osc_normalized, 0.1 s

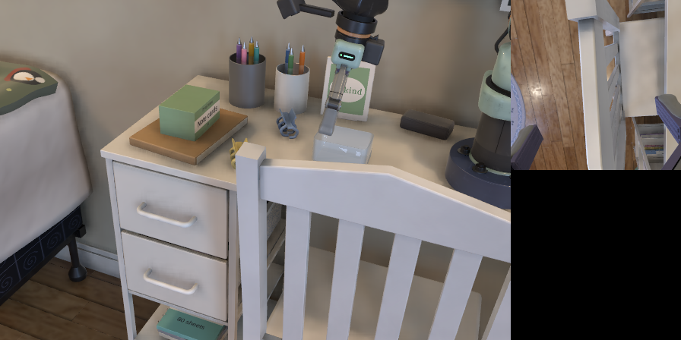R 327 -236 228, 7 -14 -99, -99 -16 -5, 92. Camera 956 -92 546, -79 -30 -53, -38 93 3

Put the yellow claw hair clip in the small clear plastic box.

[0.001, 0.000, 0.001, 0.000, -0.001, 0.001, -1.00]
